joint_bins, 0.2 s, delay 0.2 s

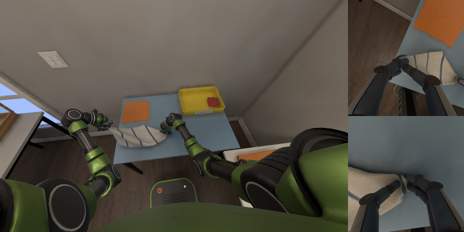R joints -18 15 70 37 -71 106, 538 -11 799, 0 -2 -100, -11 -99 2, 11, tips 0 -20 144, 12 9 147, -12 9 147. L joints 30 16 101 47 -108 95, 545 383 996, 18 0 -98, 33 -94 6, 0, tips 0 0 144, 12 -2 148, -12 -17 145. Torso joints 704. Base. Head -8 56. Camera 103 -9 1698, 55 -8 -83, -14 -99 0

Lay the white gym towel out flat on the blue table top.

128 128 128 128 128 128 18 128 128 128 128 126 129 128 126 128 128 128 128 128 128 128 0 128 128 128 128 128 128 128 128 128 128 128 128 128 128 128
